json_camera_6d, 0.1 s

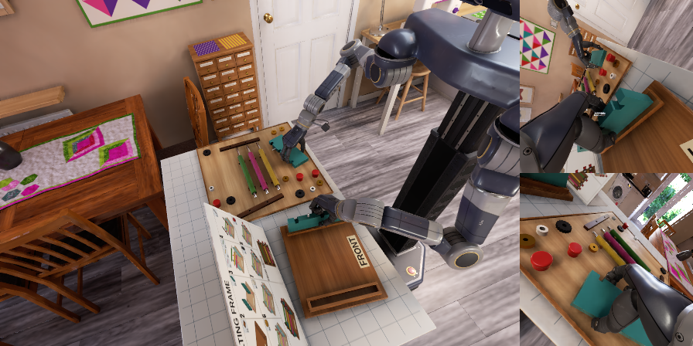R 153 -78 1142, 10 64 76, -83 47 -29, 71, tips 15 3 124, 24 90 126, 6 90 126, -10 40 66, -22 39 60. L 203 154 882, -33 66 67, 23 75 -62, 27, tips 15 -26 124, 24 -68 125, 6 -68 125, -10 -40 66, -22 -40 59. Base. Camera 1715, -10 -64 -76
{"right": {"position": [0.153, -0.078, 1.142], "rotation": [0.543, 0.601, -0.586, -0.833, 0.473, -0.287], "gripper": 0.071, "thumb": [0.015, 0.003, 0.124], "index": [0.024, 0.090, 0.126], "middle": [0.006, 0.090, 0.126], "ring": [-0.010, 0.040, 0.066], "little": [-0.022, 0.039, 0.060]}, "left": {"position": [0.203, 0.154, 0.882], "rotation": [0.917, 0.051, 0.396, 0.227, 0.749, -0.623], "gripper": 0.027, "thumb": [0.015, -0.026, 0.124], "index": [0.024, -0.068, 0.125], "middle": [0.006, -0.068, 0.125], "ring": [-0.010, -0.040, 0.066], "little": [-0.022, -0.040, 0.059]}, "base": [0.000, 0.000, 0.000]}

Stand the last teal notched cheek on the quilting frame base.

{"right": {"position": [0.154, -0.077, 1.143], "rotation": [0.543, 0.601, -0.586, -0.833, 0.474, -0.285], "gripper": 0.055, "thumb": [0.017, 0.034, 0.121], "index": [0.022, 0.077, 0.126], "middle": [0.006, 0.078, 0.124], "ring": [-0.010, 0.040, 0.064], "little": [-0.021, 0.039, 0.058]}, "left": {"position": [0.202, 0.154, 0.883], "rotation": [0.917, 0.051, 0.396, 0.227, 0.748, -0.623], "gripper": 0.027, "thumb": [0.015, -0.025, 0.124], "index": [0.024, -0.068, 0.125], "middle": [0.006, -0.068, 0.125], "ring": [-0.010, -0.040, 0.066], "little": [-0.021, -0.040, 0.059]}, "base": [0.000, 0.000, 0.000]}
